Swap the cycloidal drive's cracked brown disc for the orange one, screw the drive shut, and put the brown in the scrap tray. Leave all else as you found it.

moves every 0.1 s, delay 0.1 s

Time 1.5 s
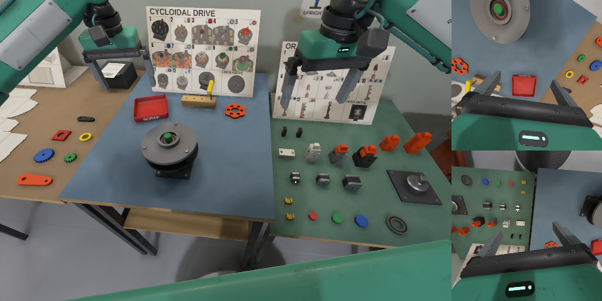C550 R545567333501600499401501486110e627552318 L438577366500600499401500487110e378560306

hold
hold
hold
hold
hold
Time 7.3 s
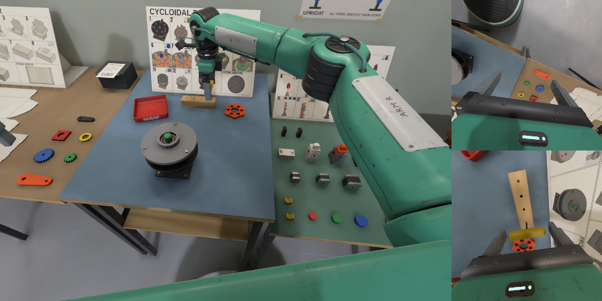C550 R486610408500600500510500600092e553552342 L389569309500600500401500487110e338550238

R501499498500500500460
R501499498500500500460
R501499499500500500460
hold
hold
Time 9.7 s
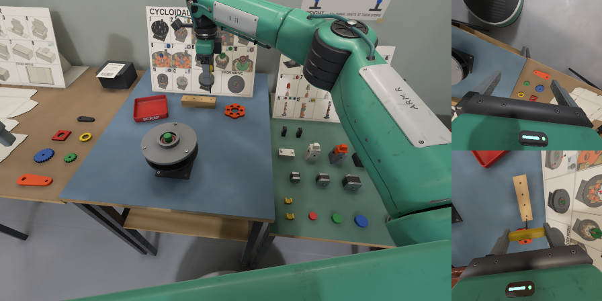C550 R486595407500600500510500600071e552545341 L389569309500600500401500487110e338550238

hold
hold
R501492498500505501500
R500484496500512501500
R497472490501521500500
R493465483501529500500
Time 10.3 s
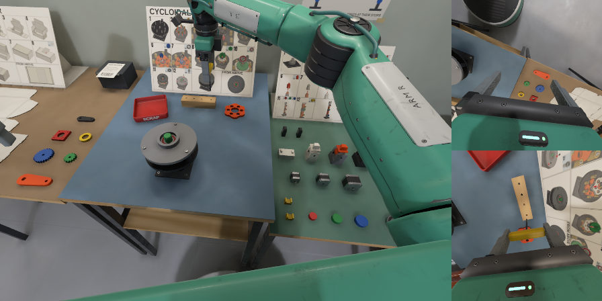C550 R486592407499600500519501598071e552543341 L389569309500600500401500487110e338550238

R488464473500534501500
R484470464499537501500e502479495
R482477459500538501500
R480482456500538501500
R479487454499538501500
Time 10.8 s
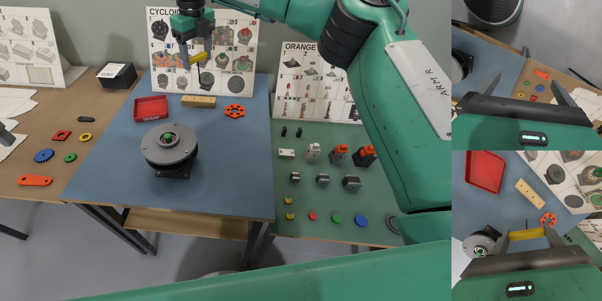C550 R477575389500600501579499562071e555530338 L389569309500600500401500487110e338550238

R478491453499538501500
R478494453500538501500
R478496452500539501500
R479497452499539501500
R479499453499538501500
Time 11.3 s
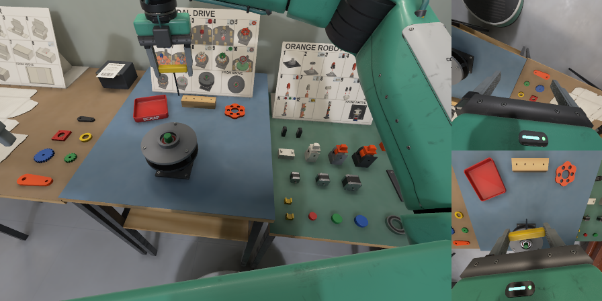C550 R465571364500600501600500493071e553523336 L389569309500600500401500487110e338550238

R479500455500536501500
R480501458500534501500e484485491
R483502461499531501500
R485502466499528501500
R488504471500524501500
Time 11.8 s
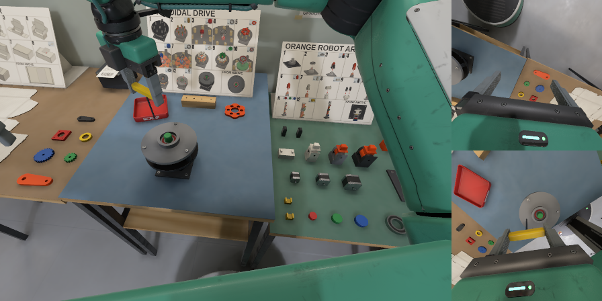C550 R455571343500600501579500439071e547516332 L389569309500600500401500487110e339550239

R490506477500520500500
R493508484500515500500
R497509489500511501500
R500508494
R501505498 L502499499
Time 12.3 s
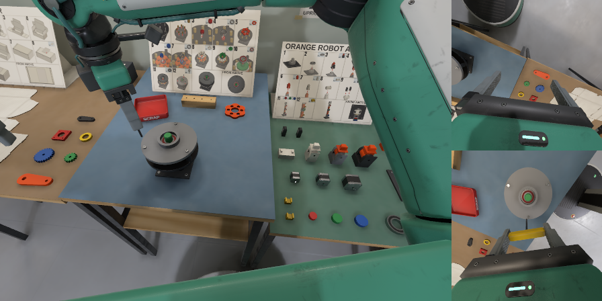C550 R450575332500600501553500415071e542513330 L389569309500600500401500487110e339550239

R501502500499500500500
hold
R501499499
hold
hold
R501502498501500500500
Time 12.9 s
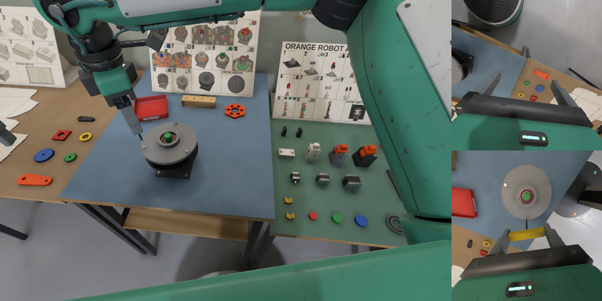C550 R449577332500600500552500415071e542514330 L389569309500600500401500487110e339550239

R501506497
R501506496
R501503497
R501501498
hold
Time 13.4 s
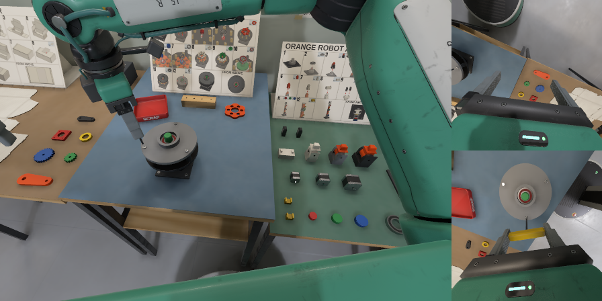C550 R449579331500600501552500415071e541514330 L389569309500600500401500487110e339550239

hold
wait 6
R502501500
R502504500
R501504500
R501503499
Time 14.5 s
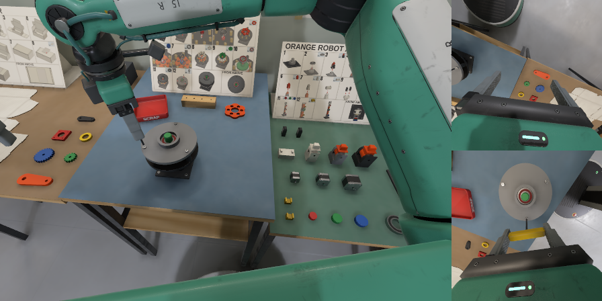C550 R449581331500600500552500415071e541515331 L389569309500600500401500487110e339550239

R501505499
R501506499500499501500
R502504499500494500500
R502502500500486500500
R501502500500468499500
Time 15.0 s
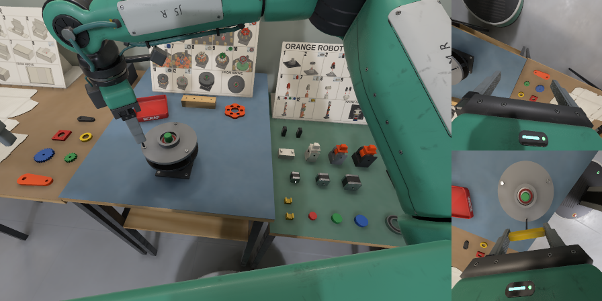C550 R449583331499600500555501417071e542516331 L389569309500600500401500487110e338550239

R501502500500451499500
R501502499500443499500
R501502499500442499500
R501502499500441499500
R501502499500441500500
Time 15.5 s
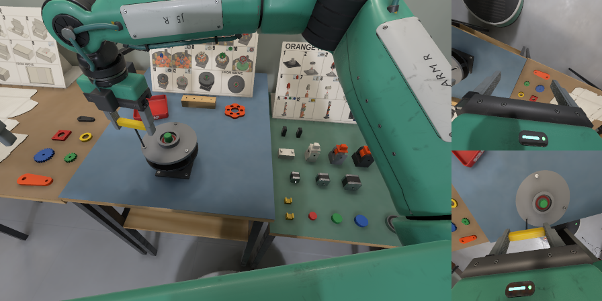C550 R449583331500600500599500488071e542524334 L389569309500600500401500487110e339550239

R501502499499441500500
R500502499499441499500
R500502499500441499500
R500502498500441500500
R500503498499442500500
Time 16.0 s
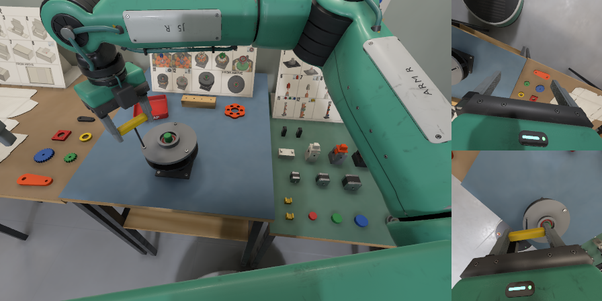C550 R449583331501600500554499584071e541531337 L389569309500600500401500487110e339550239

R500503498499441500500
R500503498499441500500
R500503498499441500500
R500503497499441499500
R500503497499441499500
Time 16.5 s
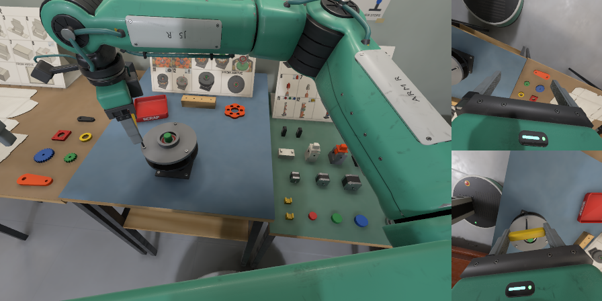C550 R449583331500600501440500580071e540538338 L389569309500600500401500487110e338550239

R500503497498441499500
R501503497498441500500
R501503497498441500500
R501503497499441499500
R501503497499441499500
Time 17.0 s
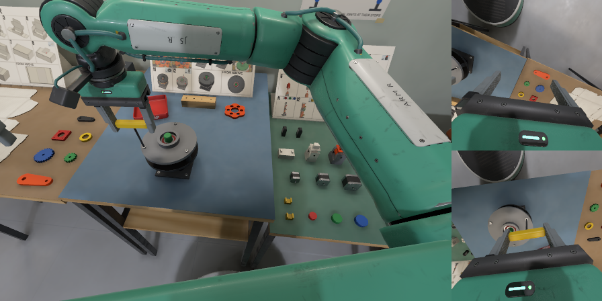C550 R449582331500600501400500492071e540541339 L389569309500600500401500487110e338550239

R501503497498441499500
R501503497498441499500
R501503497499445499500
R501503497499465499500
hold
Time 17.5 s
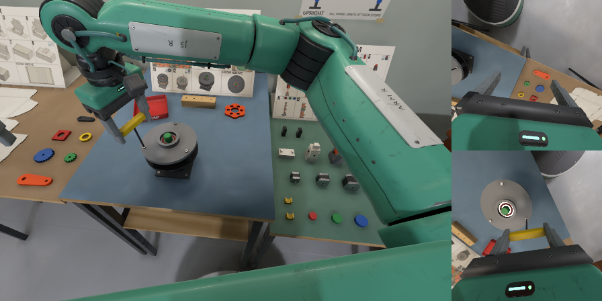C550 R449582331500600502461502408071e539544339 L389569309500600500401500487110e338550239

hold
hold
R501498499498503501500
R501493500498511501500
R501493499499530501500e501481497
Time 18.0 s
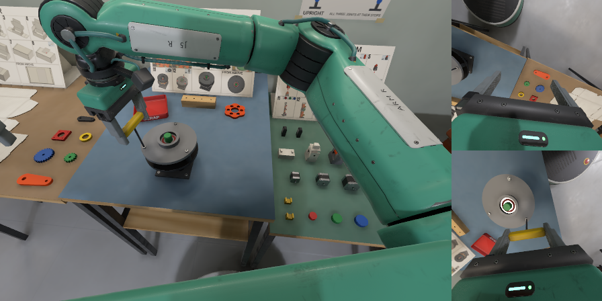C550 R449582331500600500467501406071e539544339 L389569309500600500401500487110e339550239

R501496499500548501500e503474496
R501498499500557501500
R501499500500558501500
R501499500500558501500
R501499499500559501500
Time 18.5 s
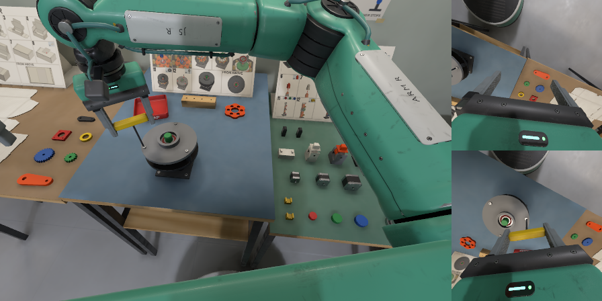C550 R449581331500600500404500472071e541535338 L389569309500600500401500487110e339550239

R501499499500559501500
R501498500500558501500
R501498500500558501500e500487496
R502499500500558501500
R502499499500558501500
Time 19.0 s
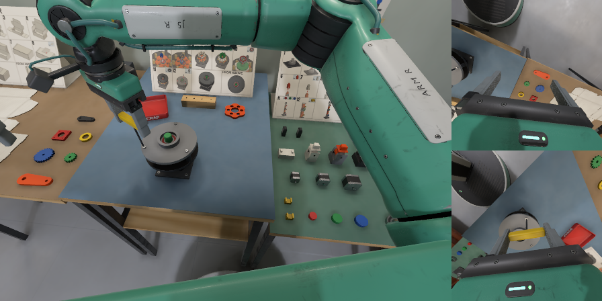C550 R449581331500600500433500574071e541529336 L389569309500600500401500487110e339550239

R502499499500558501500
R501499500500559501500
R502499500500559501500
R502499499500558501500e499482493
R502498499500558501500
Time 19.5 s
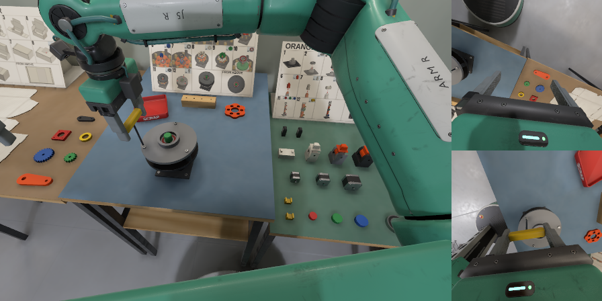C550 R449581331500600499527501596071e542523334 L389569309500600500401500487110e339550239

R501498499500559501500
R502499499500558500500
R502499499500558500500
R501499499500558501500
R501499499500558501500
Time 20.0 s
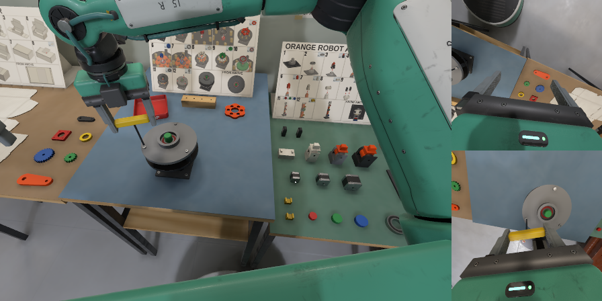C550 R450581331500600500598500518071e542513330 L389569309500600500401500487110e339550239

R501498498500558501500
R501499498500559501500
R502500499500555501500e492480485
R502503499500534500500
R501505499500510500500
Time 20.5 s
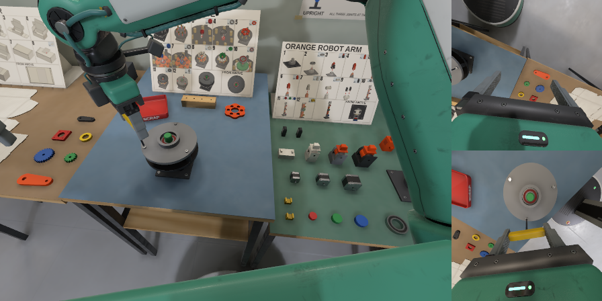C550 R449581331500600500561500420071e539503323 L389569309500600500401500487110e339550239

R501504500500496500500
R501502500500486500500
R501502500500468500500
R501502500500450500500
R501502500500442500500
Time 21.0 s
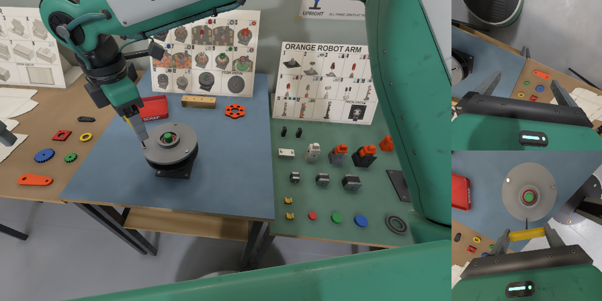C550 R449582331500600500572500430071e539505324 L389569309500600500401500487110e339550239

R501503500500441500500
R501503500500441499500
R501503500500441499500
R501503500500440499500
R501503500499440499500
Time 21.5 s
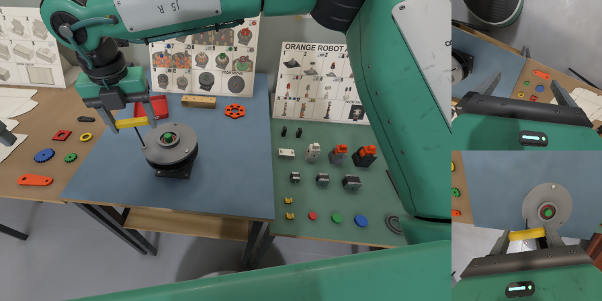C550 R449582331500600500595500532071e541515331 L389569309500600500401500487110e339550239

R501503499499441499500
R501503499500441499500
R501503499500440499500
R502503499499441499500e500517506
R502503499499441499500
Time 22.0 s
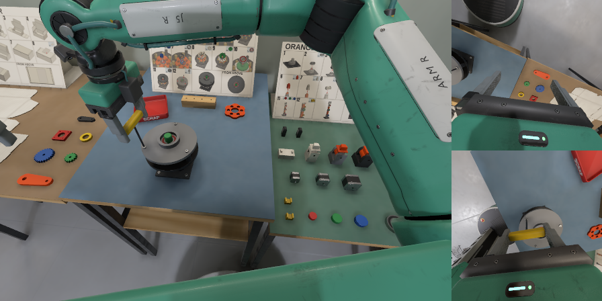C550 R449582332500600501512499599071e541525335 L389569309500600500401500487110e339550239

R502503499500440499500
R502503499500440498500
R502503499500441498500
R502503499500441498500
R501502499500441499500
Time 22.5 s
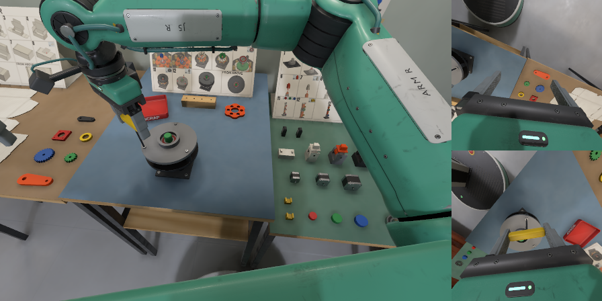C550 R449582331500600500417500555071e541532337 L389569309500600500401500487110e339550239

R501500499500441499500
R501500499500441499500
R502500499499441500500
R502500499499441500500e500508502
R502500499500441499500
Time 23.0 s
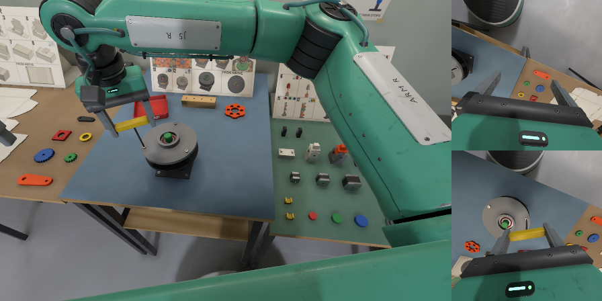C550 R449582331500600500414500449071e541538338 L389569309500600500401500487110e339550239

R501500498500446499500
R501500499500467499500
R501501499500488500500
hold
hold
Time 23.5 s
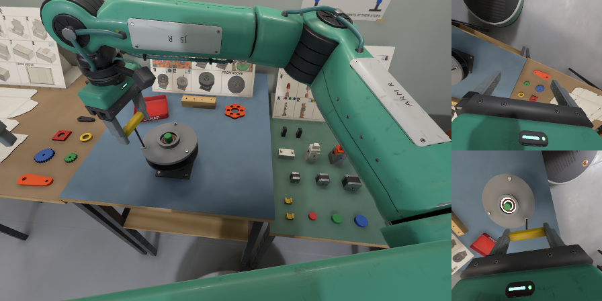C550 R449583331500600501472501404071e540540339 L389569309500600500401500487110e339550239

R501496499499505500500
R501493499500512500500
R501493499500531501500
R501497499500549501500
R501499500500557501500
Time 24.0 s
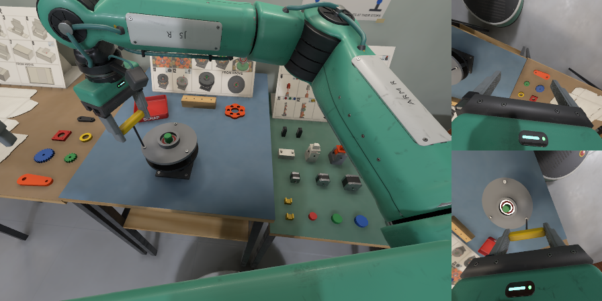C550 R449581331500600500450500413071e540539338 L389569309500600500401500487110e339550239

R501499500500558501500
R502499499500558501500
R501498499500558501500e500488497
R501498500500558501500
R501499500500559501500
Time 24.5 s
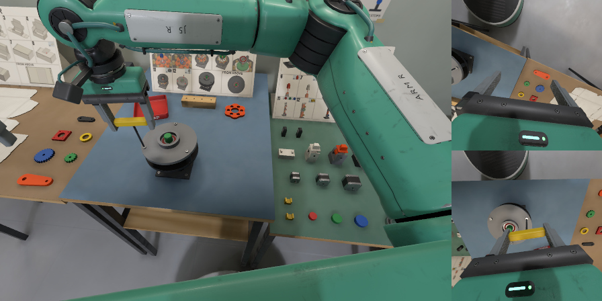C550 R449581331500600500400500505071e541534337 L389569309500600500401500487110e339550239

R501500500500559501500
R502499500500558501500
R502498499500558501500e500486495
R502498499500559501500
R501499499500559501500
